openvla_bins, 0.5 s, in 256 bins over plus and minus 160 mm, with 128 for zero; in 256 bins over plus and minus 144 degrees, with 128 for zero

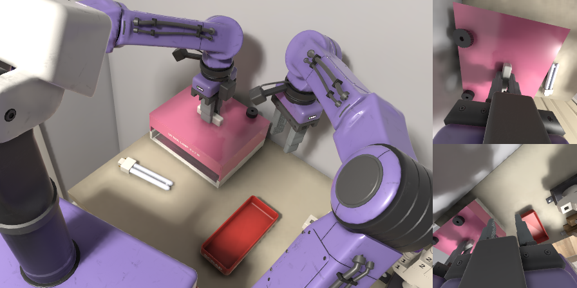R 143 -14 829, -11 65 75, 44 71 -55, 44. L -14 -70 911, -10 65 76, -63 55 -55, 16. Base. Camera 749, 11 -65 -75

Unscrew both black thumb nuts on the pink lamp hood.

128 128 128 128 128 128 119 118 137 120 128 128 128 19 128 128 128
